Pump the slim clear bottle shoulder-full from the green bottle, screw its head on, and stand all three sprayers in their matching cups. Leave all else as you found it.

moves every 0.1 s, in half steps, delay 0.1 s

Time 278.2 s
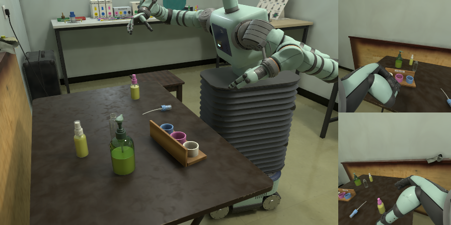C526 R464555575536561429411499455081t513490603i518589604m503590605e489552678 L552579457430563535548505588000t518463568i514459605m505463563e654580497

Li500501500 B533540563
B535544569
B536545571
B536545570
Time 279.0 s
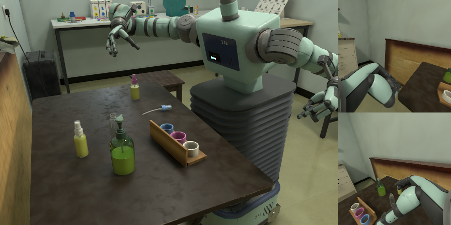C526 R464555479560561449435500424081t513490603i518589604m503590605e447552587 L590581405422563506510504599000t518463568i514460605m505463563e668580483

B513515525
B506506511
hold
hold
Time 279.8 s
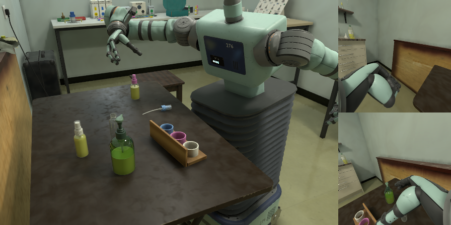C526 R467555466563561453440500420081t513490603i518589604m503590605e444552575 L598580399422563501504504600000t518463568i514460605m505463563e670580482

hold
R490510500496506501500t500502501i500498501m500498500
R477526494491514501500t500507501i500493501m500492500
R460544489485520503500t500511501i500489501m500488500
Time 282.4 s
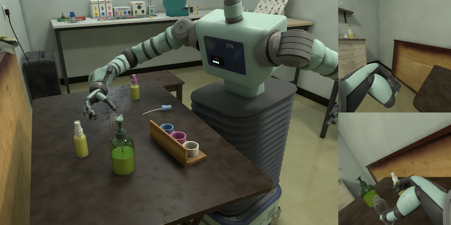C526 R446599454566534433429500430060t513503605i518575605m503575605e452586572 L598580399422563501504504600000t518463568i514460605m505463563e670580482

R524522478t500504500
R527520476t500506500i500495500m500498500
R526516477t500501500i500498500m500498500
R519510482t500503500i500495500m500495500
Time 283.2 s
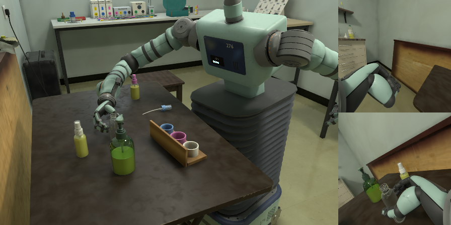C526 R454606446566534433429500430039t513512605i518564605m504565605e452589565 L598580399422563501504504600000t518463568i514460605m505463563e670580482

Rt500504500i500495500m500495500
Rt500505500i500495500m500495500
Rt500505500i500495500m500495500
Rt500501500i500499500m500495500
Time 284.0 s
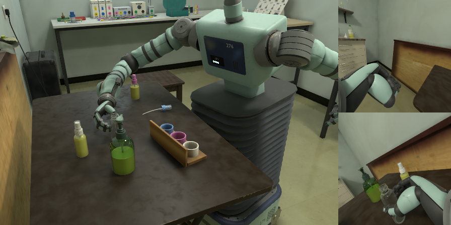C526 R454606446566534433429500430027t513518605i518557605m504558605e452589565 L598580399422563501504504600000t518463568i514460605m505463563e670580482

Rt502527491m500491497
Ri500482494m500490497
hold
R501494502 L498498501
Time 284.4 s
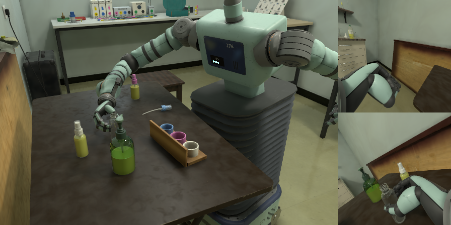C526 R454606446566534433429500430025t513519604i518557605m503557605e452589565 L598580399422563501504504600000t518463568i514460605m505463563e670580482

R501480502 L483498500501504504500
R502464499503500500500 L461498500501510509500
R506456491511500502500 L434498497501518512500
R507456483518500505500 L412498496501524516500
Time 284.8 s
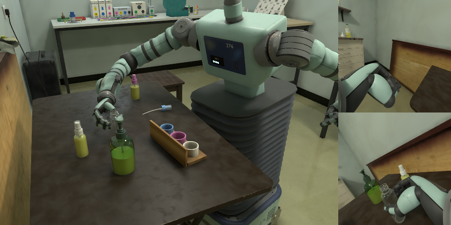C526 R454601446566536434429501430025t513519604i518557605m503557605e449583564 L592580399419559505509504600000t518463568i514460605m505463563e670582475

R508468473525500507500 L400498497501528516500e477536404
R510480466532500507500 L392496500500530514500e468536395
R511486463536502509500 L391494501498530511500e462526390
R511488463534502510500 L392490503496530508500e455516387
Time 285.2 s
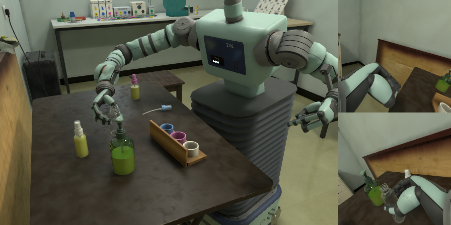C526 R456597439564552443428512431025t513519604i518557605m503557605e445573553 L569580399417550524530505595000t518463568i514460605m505463563e664589452

R514488461530500508500 L390486506492532506500e447508386
R518490460526500506500 L391486508490532502500e437500386
R521492463516500506500 L390484511486532500500
R521494471507500503500 L390480514482532498500
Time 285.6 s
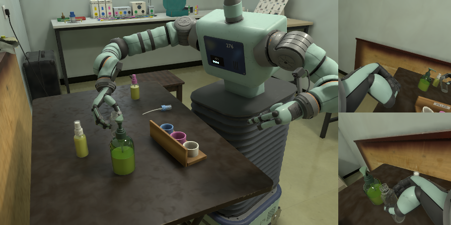C526 R459596430560566455427522435025t513519604i518557605m503557605e445565539 L545578400423549540552512585000t518463568i514460605m505463563e651589428

R514496485 L391478515479532495500
L391476518475532493500e401466404
R502496503 L391474518470530492500e389466414
L391474518466528490500e381464425
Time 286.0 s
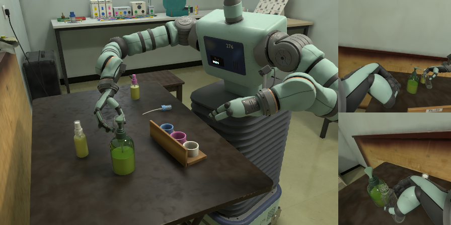C526 R461596427559568456427523436025t513519604i518557605m503557605e446564537 L524575403435558549569520569000t518463568i514460605m505463563e636583411

L392474520462526488500e372466436
L390470521458522488500e362470450
R500496503 L390468521455520488500e359468467
L391468518449516487500e357464481
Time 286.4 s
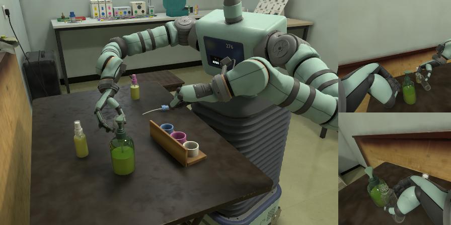C526 R461596427560568456427523436025t513519604i518557605m503557605e446564536 L497571406452579539585530544000t518463568i514460605m505463563e601573395

L395466517445512487500e361462493
L401468516445508487500e367462505
L413482512450504488500
L431498509458502493500
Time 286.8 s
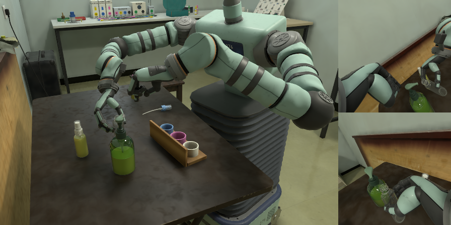C526 R461596427560567456427523436025t513519604i518557605m503557605e446564537 L475565408464593509591534524000t518463568i514460605m505463563e574565396

L461516508473502497500
L486526505
L497518502
L501504502498500501500
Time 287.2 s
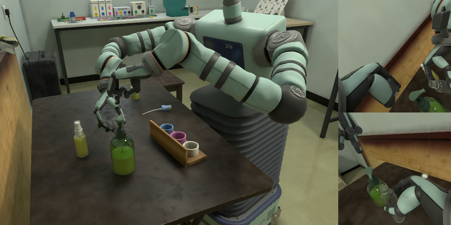C526 R461595427560567456427523436025t513519604i518557605m503557605e446564537 L467570408466594494592534517000t518463568i514460605m505463563e569567398

hold
hold
hold
L501498502
R505498497 L501502502
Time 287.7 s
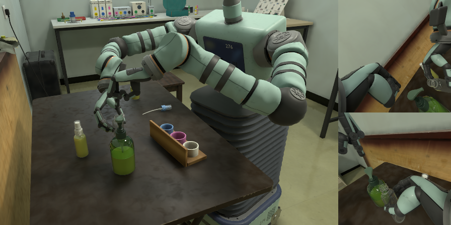C526 R461595427560567456427523436025t513519604i518557605m503557605e446564537 L467570408466594494592535517000t518463568i514460605m505463563e569567398

R509498491 L500510503
R514498488500498503500 L500516503
R514498485 L501520502
R514498485 L502520503
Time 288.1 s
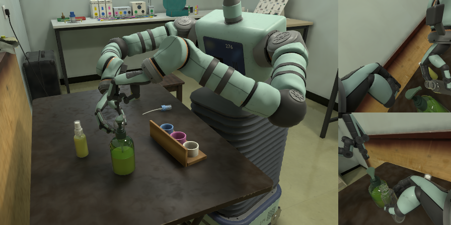C526 R463596425559568457427522435025t513519604i518557605m503557605e447564533 L467573408466594494592535517000t518463568i514460605m505463563e570569398

R514498485 L501518504
R510498490500498500500 L501512504
L501504502499500498500
hold
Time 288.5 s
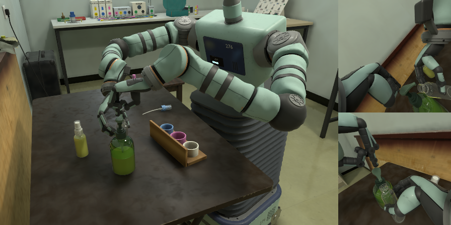C526 R465596422560568458428522434025t513519604i518557605m503557605e448564531 L467577409466594494592534517000t518463568i514460605m505463563e570571398

hold
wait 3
L502494503
L503494505
hold
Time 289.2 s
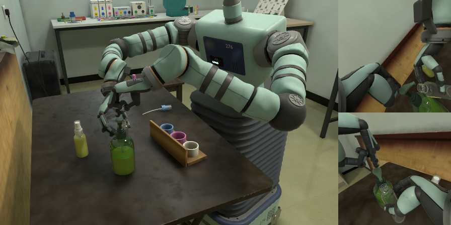C526 R465596422560568457428522434025t513519604i518557605m503557605e448564531 L467577409467594493593534517000t518463568i514460605m505463563e570571398

Rm501490496
hold
L501498502
R503496500 L501510502
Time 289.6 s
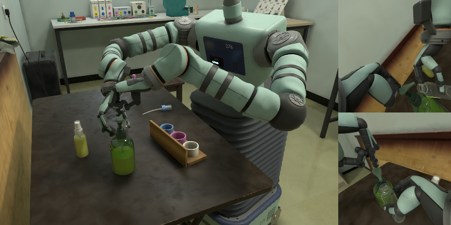C526 R465596422560568457428522434025t513519604i518557605m504557605e448564531 L467577409467594493593534517000t518463568i514460605m505463563e570571398

R502496499 L500522500
L500524500
R500498500 L500528500
L497528500
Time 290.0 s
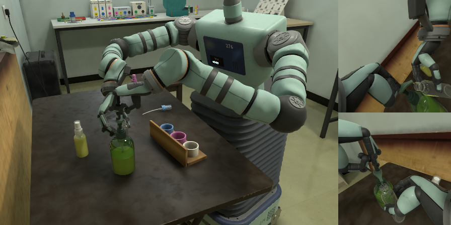C526 R465596422560568457428522434025t513519604i518557605m504557605e448564531 L467580409466594493592535517000t518463568i514459605m505463563e571573399

L497522500
L500502500
R502498503 L502482503
L503476505
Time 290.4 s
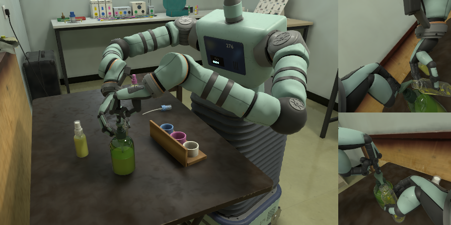C526 R465596422560568457428522434025t513519604i518557605m504557605e448565530 L467580409466594493592535517000t518463568i514459605m505463563e571573399

R502496503 L503480505
R501494502 L501494502
R500494500 L499512498
L499522498
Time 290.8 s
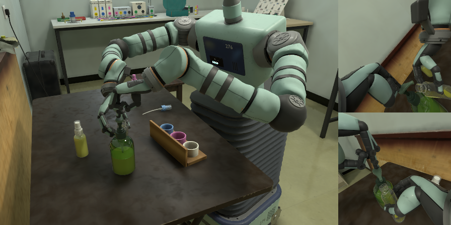C526 R465596422560568457428522434025t513519604i518557605m504557605e448564531 L467579409467594493592534517000t518463568i514460605m505463563e570572399

L500528500
L497528500
R497498500 L497522500
R500498500 L500502500
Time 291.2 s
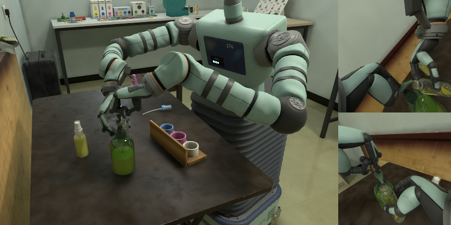C526 R465596422560568457428522434025t513519604i518557605m504557605e448565530 L467581409466594493592535517000t518463568i514460605m505463563e571574399

R502498503 L502484503
L503476505
R502496503 L503480505
L501496502
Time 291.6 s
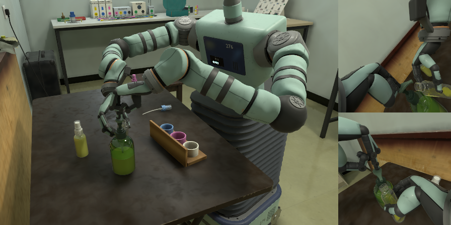C526 R465596422560568457428522434025t513519604i518557605m504557605e448565531 L467579409467594494593534517000t518463568i514459605m505463563e570571398

R500494500 L499512498
L497522500
R500498500 L499528498
L497528500502500499500
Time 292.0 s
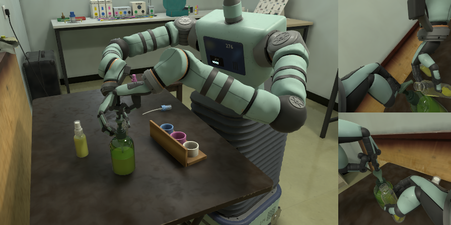C526 R465596422560568457428522434025t513519604i518557605m504557605e448564530 L467580409466594493592535517000t518463568i514460605m505463563e571573399

L497522500
L500502500
R502498503 L502484503
L503476505
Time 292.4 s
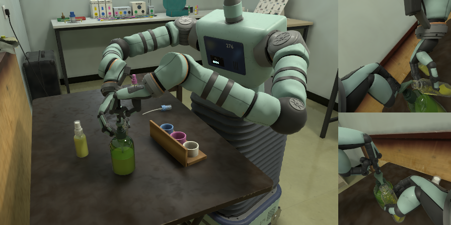C526 R465596422560568457428522434025t513519604i518557605m504557605e448565530 L467580409466594494592535517000t518463568i514460605m505463563e571573399

R502496503 L503480505
L501496502
R501496502 L499514498
R500496500 L499522498
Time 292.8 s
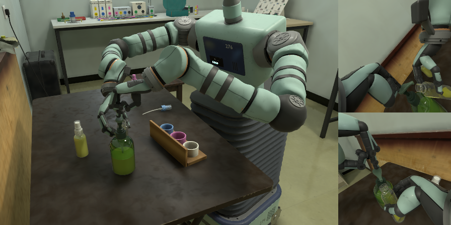C526 R465596422560568457428522434025t513519604i518557605m504557605e448564531 L467579409466594494592534517000t518463568i514460605m505463563e571572399

L499528498
R499500498 L497530500
hold
R500500500 L500502500
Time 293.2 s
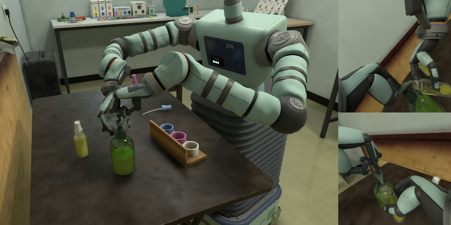C526 R465596422560568457428522434025t513519604i518557605m504557605e448564530 L467582409466594494592535517000t518463568i514460605m505463563e571574399

R502498503 L502484503
R503496505 L503476505
L503480505
R501496502 L501496502
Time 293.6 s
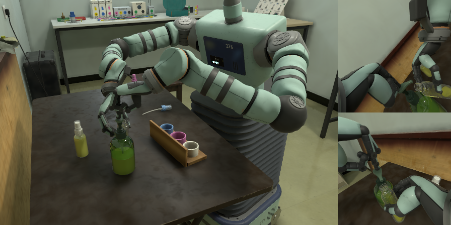C526 R465596422560568457428522434025t513519604i518557605m504557605e448564531 L467578409467594494592534517000t518463568i514460605m505463563e570571398

R500496500 L499514498
L499522498
R500498500 L499528498
R497500500 L496528498
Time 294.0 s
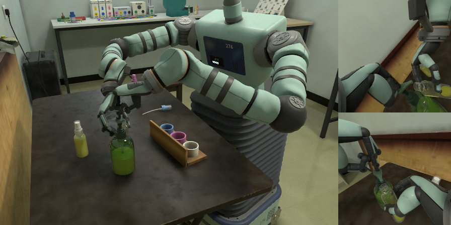C526 R465596422560568457428522434025t513519604i518557605m504557605e448564530 L467580409466594494592535517000t518463568i514460605m505463563e571573399

hold
R500500500 L500492500
R504498502 L504466502
L504472502
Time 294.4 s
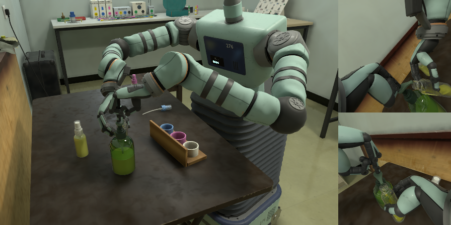C526 R465596422560568457428522434025t513519604i518557605m504557605e448565530 L467579409466594494592534517000t518463568i514460605m505463563e570572398

L502484503
hold
R502496503
hold
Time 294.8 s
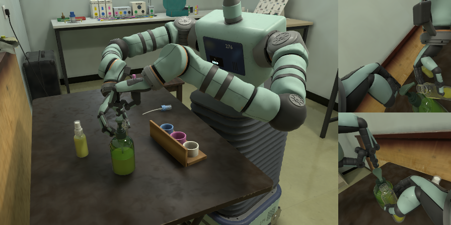C526 R465596422560568457428522434025t513519604i518557605m504557605e448564531 L467577409467594494592534517000t518463568i514460605m505463563e570571398

Rt503526492
hold
R501500502 L501500502
L501498502
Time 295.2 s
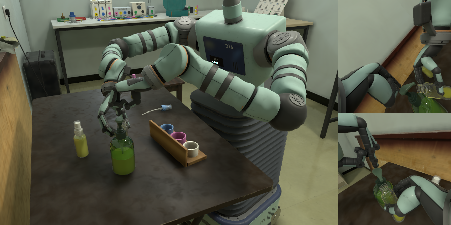C526 R465596422560568457428522434025t513519604i518557605m504557605e448564531 L467577409467594494592534517000t518463568i514460605m505463563e570571398

hold
hold
hold
L501498502
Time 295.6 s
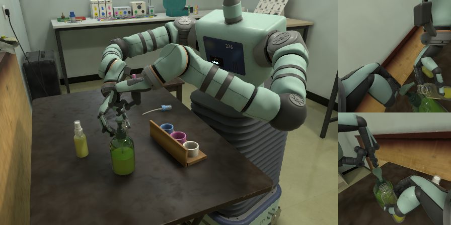C526 R465596422560568457428522434025t513519605i518557605m504557605e448565531 L467577409467594494592534517000t518463568i514460605m505463563e570571398

R502496503
L500504503
R500496503 L498518501
R497496502 L499526498
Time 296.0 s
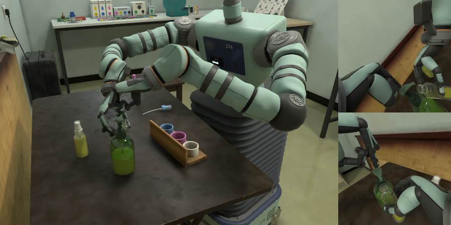C526 R465596422560568457428522434025t513519605i518557605m504557605e448564531 L467578409467594494592534517000t518463568i514460605m505463563e570572399

L500524500
L499528498
R499500498 L498528497
L499514498
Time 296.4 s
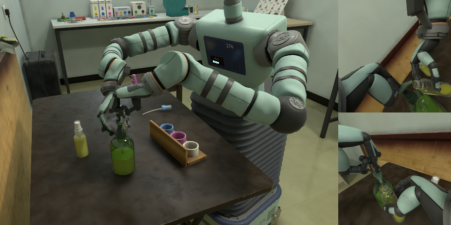C526 R465596422560568457428522434025t513519605i518557605m504557605e448564531 L467582409466594494592535517000t518463568i514460605m505463563e571574399

R503498500 L501492502
R504498502 L504478502
R503496505 L505474504
R502496503 L502488503
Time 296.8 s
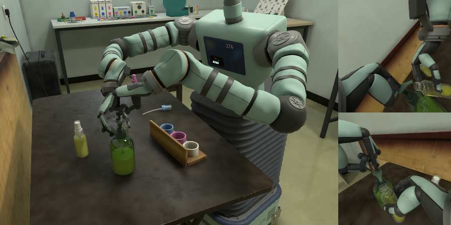C526 R465596422560568457428522434025t513519605i518556605m504557605e448565531 L467579409466594494592534517000t518463568i514459605m505463563e570572398

R500494500 L498506501
R500496500 L499520498
L500524500
L499530498
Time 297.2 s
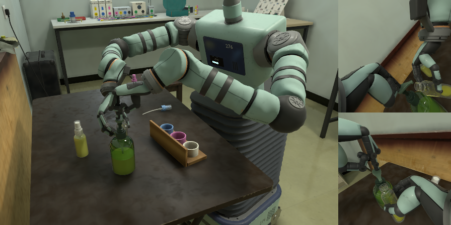C526 R465596422560568457428522434025t513519605i518556605m504557605e448564531 L467580409466594494592535517000t518463568i514459605m505463563e571573399

R499500498 L496528498
Rt502529490i499481494m500489497 L499512498
R501498502 L501492502
R502496503 L504478502
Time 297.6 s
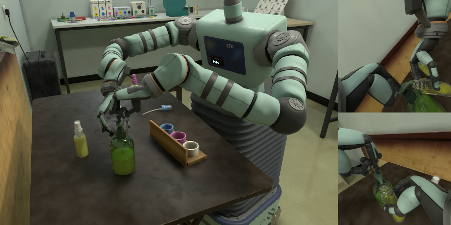C526 R465596422560568457428522434025t513519605i519556605m504557605e448565531 L467581409466594494592535517000t518463568i514460605m505463563e571573399

R502496503 L505476504
L502488503
R501496502 L498504501
R500496500 L499520498
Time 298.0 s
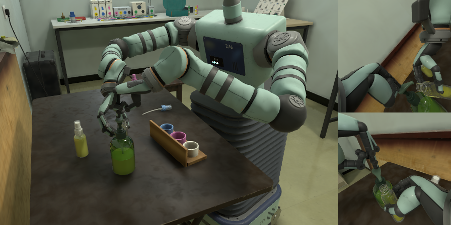C526 R465596422560568457428522434025t513519605i519556606m504557606e448564531 L467578409467594494592534517000t518463568i514460605m505463563e570572399

L500524500
L499530498
R499500498 L496528498
L499512498
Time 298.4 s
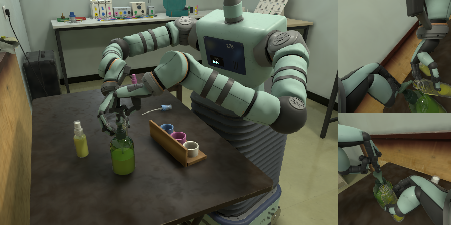C526 R465596422560568457428522434025t513519605i519556606m504557606e448564531 L467582409466594494592535517000t518463568i514460605m505463563e571574399

R501498502 L501492502
R503498505 L504478502
L505476504
L502488503
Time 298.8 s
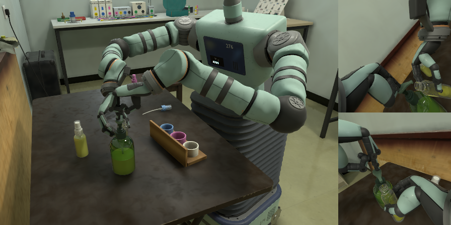C526 R465596422560568457428522434025t513519605i519556606m504557606e448565531 L467579409466594494592534517000t518463568i514459605m505463563e570572398

R501494502 L498506501
R500494500 L499520498
L500524500
R499500498 L499530498
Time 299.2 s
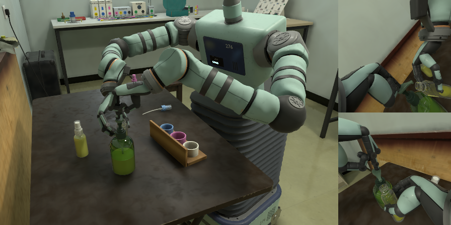C526 R465596422560568457428522434025t513519605i519556606m504557606e448564531 L467580409466594494592535517000t518463568i514459605m505463563e571573399

L496528498
R500500500 L499512498
R502498503 L504492502
R502498503 L505478504
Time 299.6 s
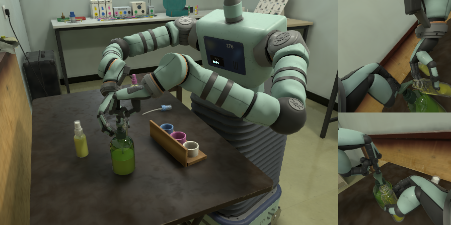C526 R465596422560568457428522434025t513519605i519556606m504557606e448564531 L467581409466594494592535517000t518463568i514459605m505463563e571573399

R504498502 L503476505
L501488502i500502499
R501494502 L500504500
R498494501 L499520498
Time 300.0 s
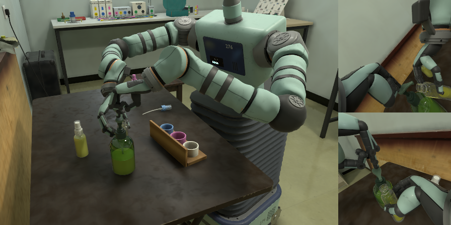C526 R465596422560568457428522434025t512519605i519556606m504557606e448564531 L467578409467594494593534517000t518463568i514460605m505463563e570571398

L497524500
R500500500 L497530500i500498501
L499528498i500497501
L500506500
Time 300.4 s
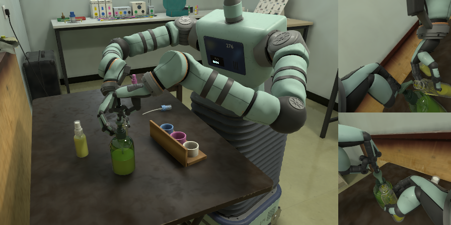C526 R465596422560568457428522434025t512519605i519556606m504557606e448564531 L467582409466594494592535517000t518464568i515462604m505463563e571574399

R501498502 L501474502
L502466503i499497501
L502480503i499498501
L502488503
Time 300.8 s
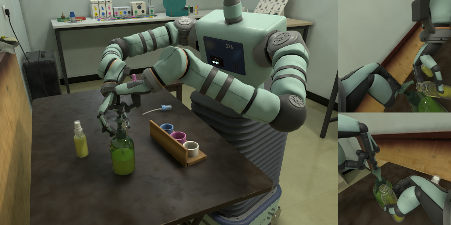C526 R464596422560568457428522434025t512519605i519556606m504557606e448564531 L467578409467594494593534517000t518464568i515461604m505463563e570571398

hold
hold
hold
hold
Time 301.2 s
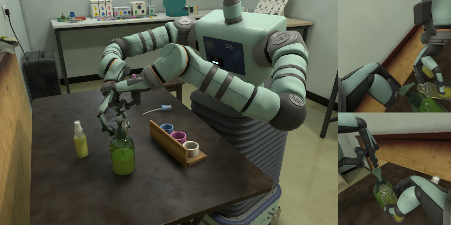C526 R465596422560568457428522434025t512519605i519556606m504557606e448564531 L467577409467594494592534517000t518463568i514459605m505463563e570571398

hold
hold
hold
R501498502503502500500 L501510502
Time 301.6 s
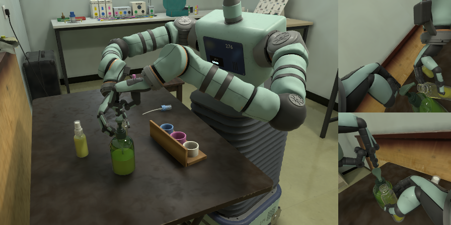C526 R465596422560568457428522434025t512519605i519556606m504557606e448564531 L467577409467594494592534517000t518463568i514459605m505463563e570571398

R501498502506502498500 L501524502
R502496499504500499500 L500526500
L500528500
L497528500i500501500
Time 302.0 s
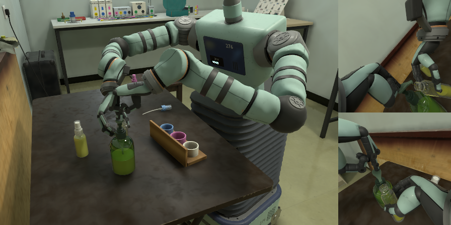C526 R465596422560569459428524435025t512519605i519556606m504557606e448563530 L467580409466594494592535517000t518463568i514459605m505463563e571573399

L497522500
R498500501 L500502503
R502500503 L502484503i500501500
L503476505
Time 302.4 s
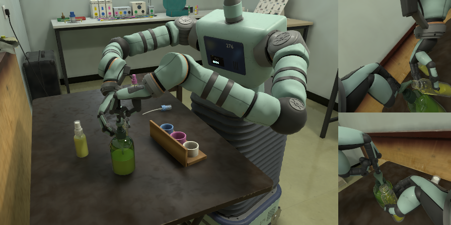C526 R465596422560569459428524436025t512519605i519556606m504557606e448563530 L467581409466594494592535517000t518463568i514459605m505463563e571573399

L503478505
L501496502
R501494502 L499514498
R500496500 L497522500
